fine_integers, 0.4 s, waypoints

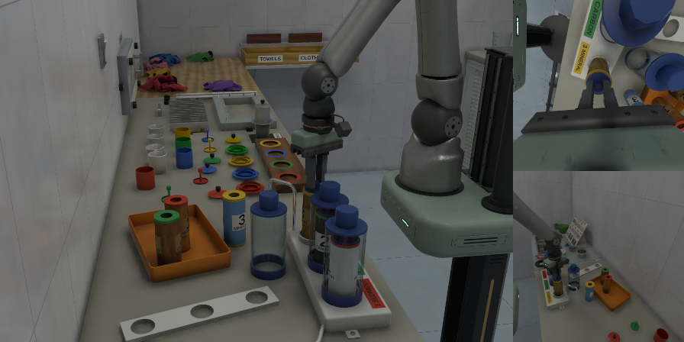R 351 92 179, 0 0 -100, 89 46 0, 17. Base. Camera 635 1209 660, -12 -92 -37, -99 13 0
35137,9218,17938,-16276,-26842,-39,1684,0,0,0

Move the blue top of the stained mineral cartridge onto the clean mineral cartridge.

35135,9218,19038,-16273,-26843,-37,852,2,0,0
